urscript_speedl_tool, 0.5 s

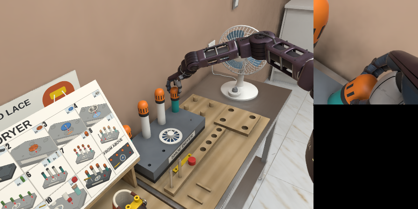R 36 609 967, 0 100 -2, -72 1 69, 35, tips 13 17 104, 19 64 105, 5 64 105, -8 36 47, -18 35 43. Base. Camera 794, -4 57 82, 100 8 0

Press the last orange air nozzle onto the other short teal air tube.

speedl(in_tool([0.000, 0.000, -0.005, 0.00, 0.00, 0.00]), a=5)
rq_move(193)
set_thumb([-0.004, -0.001, -0.002])
set_index([0.000, 0.000, 0.000])
set_middle([0.000, 0.000, 0.000])
set_ring([0.000, 0.000, 0.000])
set_little([0.000, 0.000, 0.000])
set_base([0.000, 0.000, 0.000])
